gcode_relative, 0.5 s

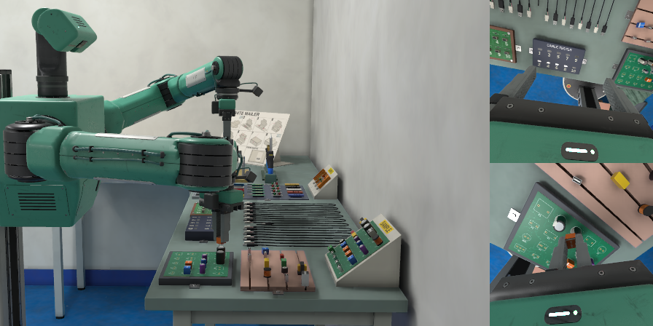R 469 -39 85, 0 0 -100, 72 -70 1, 14. L 482 281 292, 0 0 -100, 0 -100 0, 110. Camera 487 -1586 503, 3 99 -15, 100 -2 1

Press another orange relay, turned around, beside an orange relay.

T1 G91 G1 X-70.4 Y-9.1 Z-22.4 A0.1 B0.0 C38.4 S0.0
